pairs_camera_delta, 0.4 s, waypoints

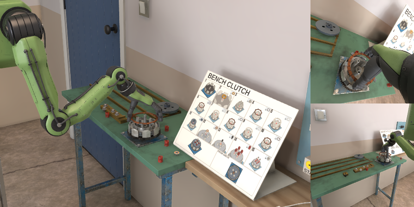R -51 60 1792, -3 91 42, 99 -4 16, 96, tips 15 -8 124, 22 115 119, 3 112 122, -13 117 116. Base. Camera 844, 1 -92 -40

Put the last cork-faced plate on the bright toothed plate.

position x=-1 y=+8 z=+3 rotation rx=+0.0 ry=-0.6 rz=-0.3 grip=-5 thumb thumb_x=+0 thumb_y=+5 thumb_z=+1 index index_x=+0 index_y=-1 index_z=+1 middle middle_x=+0 middle_y=-2 middle_z=+0 ring ring_x=+0 ring_y=-2 ring_z=+1 | base forward=+0 left=+0 turn_left=+0.0
